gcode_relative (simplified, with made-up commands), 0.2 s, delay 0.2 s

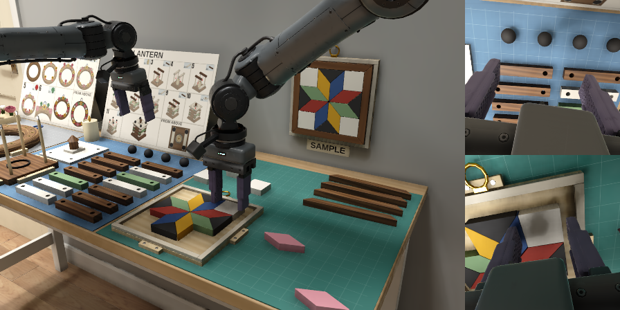R 175 -207 843, 0 0 -100, -2 -100 0, 54. L 326 186 940, 16 -2 -99, -11 -99 0, 94. Base. Camera -453 -603 1219, 80 49 -35, 52 -85 -1

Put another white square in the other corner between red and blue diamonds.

T1 G91 G1 X37.4 Y3.4 Z12.4 A0.1 B-0.1 C-1.0 S62.1
